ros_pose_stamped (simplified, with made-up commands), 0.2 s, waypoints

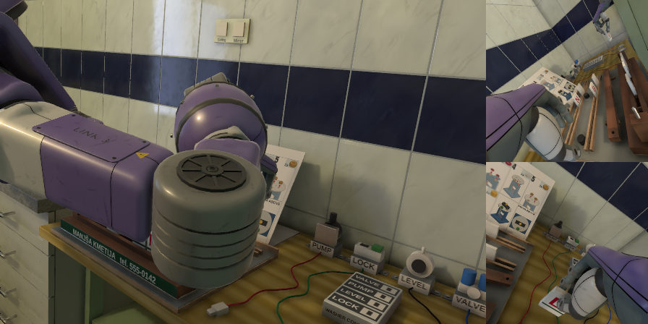R 453 -316 220, 2 0 -100, 97 -24 2, 3, tips 15 35 124, 24 53 126, 6 54 125, -10 42 56. L 514 286 190, 15 -26 -95, -48 82 -30, 36, tips 15 -21 124, 24 -72 126, 7 -73 125, -10 -40 66. Base. Camera -95 -699 446, 79 58 -21, 61 -79 11
right_pose: {position: {x: 0.4533, y: -0.3159, z: 0.2196}, orientation: {x: 0.787, y: 0.617, z: 0.007, w: 0.007}}
right_gripper: {position: 0.0033}
right_thumb: {thumb_x: 0.0153, thumb_y: 0.0348, thumb_z: 0.1238}
right_index: {index_x: 0.0242, index_y: 0.0527, index_z: 0.1256}
right_middle: {middle_x: 0.0056, middle_y: 0.0535, middle_z: 0.1252}
right_ring: {ring_x: -0.0104, ring_y: 0.0420, ring_z: 0.0562}
left_pose: {position: {x: 0.5137, y: 0.2857, z: 0.1905}, orientation: {x: -0.257, y: 0.954, z: -0.149, w: 0.039}}
left_gripper: {position: 0.0360}
left_thumb: {thumb_x: 0.0151, thumb_y: -0.0214, thumb_z: 0.1245}
left_index: {index_x: 0.0237, index_y: -0.0720, index_z: 0.1257}
left_middle: {middle_x: 0.0067, middle_y: -0.0728, middle_z: 0.1255}
left_ring: {ring_x: -0.0099, ring_y: -0.0404, ring_z: 0.0660}
base: {forward: 0.0000, left: 0.0000, turn_left: 0.000}

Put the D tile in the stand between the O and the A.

right_pose: {position: {x: 0.4590, y: -0.2887, z: 0.2211}, orientation: {x: 0.765, y: 0.644, z: 0.012, w: 0.007}}
right_gripper: {position: 0.0000}
right_thumb: {thumb_x: 0.0167, thumb_y: 0.0492, thumb_z: 0.1187}
right_index: {index_x: 0.0219, index_y: 0.0441, index_z: 0.1223}
right_middle: {middle_x: 0.0060, middle_y: 0.0473, middle_z: 0.1216}
right_ring: {ring_x: -0.0104, ring_y: 0.0417, ring_z: 0.0569}
left_pose: {position: {x: 0.5136, y: 0.2856, z: 0.1905}, orientation: {x: -0.257, y: 0.954, z: -0.149, w: 0.039}}
left_gripper: {position: 0.0363}
left_thumb: {thumb_x: 0.0152, thumb_y: -0.0217, thumb_z: 0.1246}
left_ring: {ring_x: -0.0099, ring_y: -0.0402, ring_z: 0.0658}
base: {forward: 0.0001, left: 0.0001, turn_left: 0.000}
